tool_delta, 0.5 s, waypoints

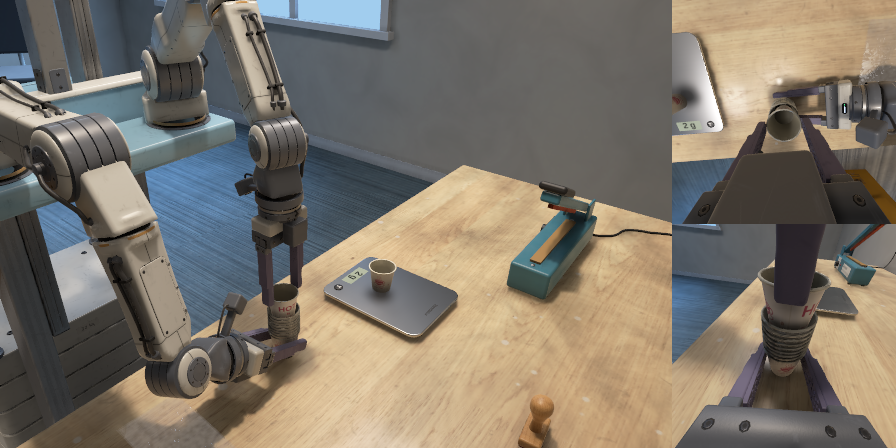R -73 606 695, 50 42 75, 83 0 -55, 46. L -77 499 690, 0 100 0, -63 0 -78, 53. Camera 632, 1 48 88, 100 -2 0

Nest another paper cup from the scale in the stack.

R500500500500500500499 L500500528500500500504
